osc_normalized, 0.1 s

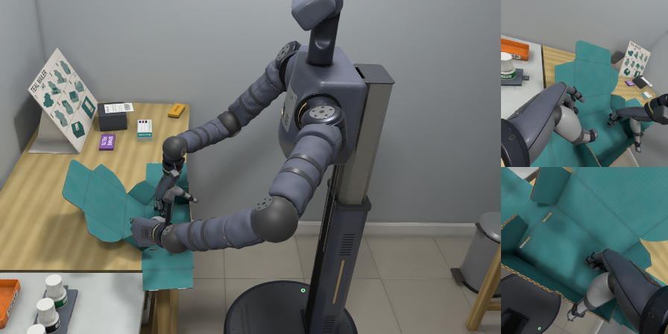R 436 -12 843, -51 -2 -86, 86 5 -51, 96, tips 13 -15 122, 21 98 126, 4 97 126, -13 95 122, -28 95 107. L 505 176 948, -16 -86 -49, -99 12 11, 42, tips 15 -8 124, 15 -87 125, 6 -43 74, -10 -40 66, -21 -39 60. Base. Camera 396 1326 1880, -11 -83 -54, -99 9 7

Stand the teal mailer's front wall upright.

[0.000, 0.000, 0.000, 0.000, 0.000, 0.000, -0.71, 0.000, 0.000, 0.000, 0.000, 0.000, 0.000, 0.000, 0.000, 0.000, 0.000, 0.000, 0.000, 0.000, 0.000, 0.000, 0.034, -0.025, -0.031, -0.092, 0.016, 0.046, 0.12, 0.000, 0.000, 0.000, 0.000, 0.000, 0.000, 0.000, 0.000, 0.000, 0.000, 0.000, 0.000, 0.000, 0.000, 0.000, 0.000, 0.000, 0.000]
